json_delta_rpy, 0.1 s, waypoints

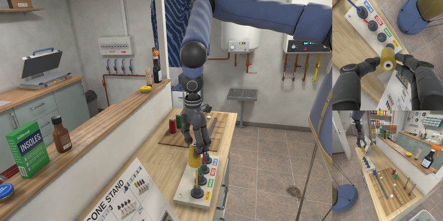R 573 36 1107, 0 -2 -100, -76 64 -1, 33, tips 0 -29 177, 15 27 178, -15 26 178. Base. Camera 376 784 1600, 35 -85 -39, -94 -35 -7

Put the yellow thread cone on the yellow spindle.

{"arm": {"position": {"x": -3.0, "y": 7.6, "z": -4.7}, "rotation": {"roll": 0.4, "pitch": 0.1, "yaw": 0.0}, "grip": 0.13, "thumb": {"thumb_x": 0.0, "thumb_y": 6.8, "thumb_z": -1.8}, "index": {"index_x": 0.0, "index_y": -5.3, "index_z": -1.0}, "middle": {"middle_x": 0.0, "middle_y": -4.3, "middle_z": -1.1}}, "base": {"forward": -0.1, "left": 0.1, "turn_left": 0.0}}
